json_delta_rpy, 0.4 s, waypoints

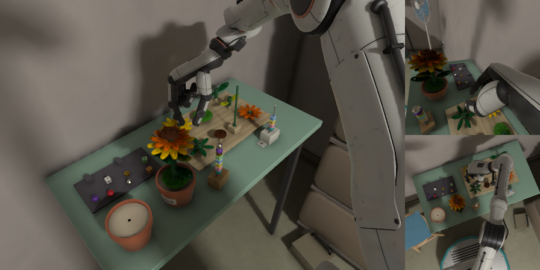R 638 -176 891, -25 27 -93, 68 73 2, 6, tips 21 47 177, 22 86 179, 9 62 105, -14 57 93, -31 55 84. Base. Camera 156 181 1368, 57 -48 -67, -65 -76 -2

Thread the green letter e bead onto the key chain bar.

{"arm": {"position": {"x": 60.2, "y": 115.8, "z": -70.9}, "rotation": {"roll": -2.3, "pitch": -0.3, "yaw": 13.5}, "thumb": {"thumb_x": -0.1, "thumb_y": 0.1, "thumb_z": 0.0}, "index": {"index_x": 0.2, "index_y": -0.7, "index_z": 0.0}, "middle": {"middle_x": -0.1, "middle_y": 0.3, "middle_z": -0.2}, "ring": {"ring_x": -0.1, "ring_y": 0.0, "ring_z": 0.0}, "little": {"little_x": 0.9, "little_y": 0.0, "little_z": -0.3}}, "base": {"forward": 0.0, "left": 0.1, "turn_left": 0.0}}
